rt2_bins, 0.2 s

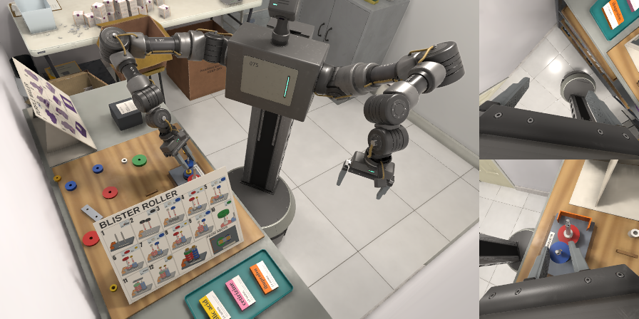R 458 -181 113, 4 57 -82, 100 -7 0, 36. L 478 415 315, 0 0 -100, 0 -100 0, 110. Base. Camera 1188 245 1090, -63 -19 -75, -37 93 8

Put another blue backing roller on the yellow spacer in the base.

0 128 128 112 128 128 128 254 128 128 128 128 128 128 0 128 128 128
